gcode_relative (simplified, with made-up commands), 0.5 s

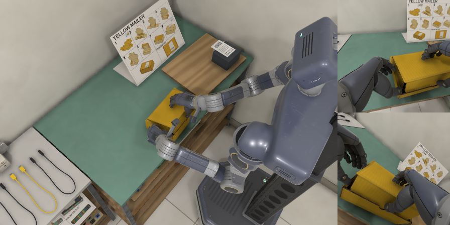R 449 50 893, 20 1 -98, 98 2 20, 71, tips 14 2 124, 21 88 125, 4 90 125, -12 89 122, -27 85 109. L 449 175 873, 1 -58 -82, -99 -9 5, 50, tips 15 -14 124, 21 -80 125, 4 -79 125, -12 -80 122, -27 -82 109. Base. Camera 58 666 2039, 31 -43 -85, -81 -59 0

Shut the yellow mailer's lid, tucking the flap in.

T1 G91 G1 X-34.3 Y2.4 Z-7.9 A-0.3 B6.6 C-0.1 S75.3
T1 M100 (thumb) 0.9 -3.6 -0.3
T1 M100 (index) 0.2 4.5 -0.1
T1 M100 (middle) 0.0 3.6 -0.5
T1 M100 (ring) 0.1 3.6 0.0
T1 M100 (little) 0.2 8.2 -1.3
T2 G91 G1 X-0.2 Y1.8 Z2.1 A0.0 B0.0 C0.0 S52.7
